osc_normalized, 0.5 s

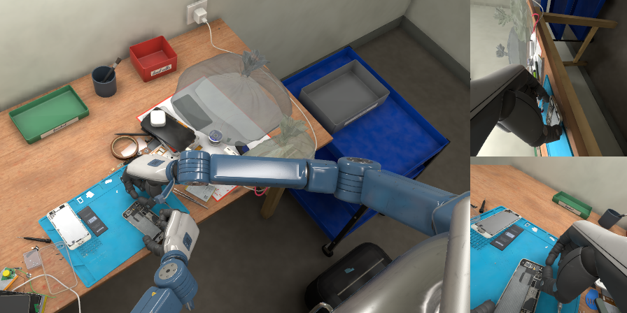R 754 127 18, -5 27 -96, 97 24 2, 0, tips 25 51 154, 26 75 157, 9 62 97, -14 59 86, -31 57 78. L 639 126 19, 73 19 -66, -26 96 -1, 39, tips 19 -24 176, 21 -106 178, 9 -62 94, -14 -59 85, -30 -58 76. Camera 178 408 1323, 35 -40 -85, -59 -79 13

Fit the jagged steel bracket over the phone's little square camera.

[-0.008, 0.036, -0.036, -0.002, 0.000, -0.116, 1.00, 0.000, 0.000, 0.000, 0.000, 0.000, 0.000, 0.000, 0.000, 0.000, 0.000, 0.000, 0.000, 0.000, 0.000, 0.000, 0.000, 0.000, 0.000, 0.000, 0.000, 0.000, 0.65, 0.000, 0.000, 0.000, 0.000, 0.000, 0.000, 0.000, 0.000, 0.000, 0.000, 0.000, 0.000, 0.000, 0.000, 0.000]
